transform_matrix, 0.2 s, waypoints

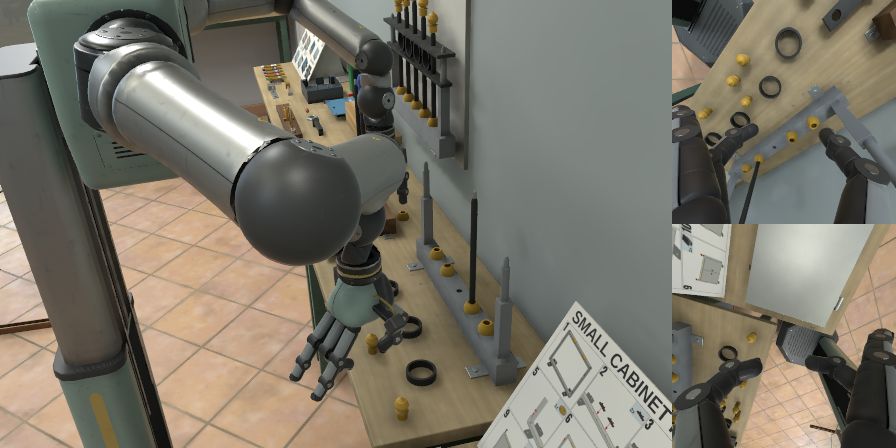R 316 -296 999, 0 0 -100, -93 -37 0, 44, tips 0 -32 129, 23 96 135, 0 30 131, -23 102 129. L 489 196 976, 5 -11 -99, 75 66 -3, 70, tips 0 51 145, 23 -99 132, 0 -37 147, -23 -102 129. Base. Camera 178 -1009 1618, 14 87 -48, 98 -20 -8
right matrix: 0.372 -0.928 -0.002 0.316 -0.928 -0.372 0.004 -0.296 -0.004 0.001 -1.000 0.999; gripper: 0.044; thumb: 0.000 -0.032 0.129; index: 0.023 0.096 0.135; middle: 0.000 0.030 0.131; ring: -0.023 0.102 0.129
left matrix: -0.661 0.749 0.052 0.489 0.742 0.662 -0.108 0.196 -0.116 -0.033 -0.993 0.976; gripper: 0.070; thumb: 0.000 0.051 0.145; index: 0.023 -0.099 0.132; middle: 0.000 -0.037 0.147; ring: -0.023 -0.102 0.129
base: 0.000 0.000 0.000

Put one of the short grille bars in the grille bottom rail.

right index: 0.023 0.100 0.131; ring: -0.023 0.102 0.130
left matrix: -0.649 0.760 0.040 0.474 0.754 0.649 -0.101 0.221 -0.103 -0.036 -0.994 0.995; gripper: 0.052; thumb: 0.000 0.042 0.145; index: 0.023 -0.103 0.128; middle: 0.000 -0.025 0.147; ring: -0.023 -0.102 0.130
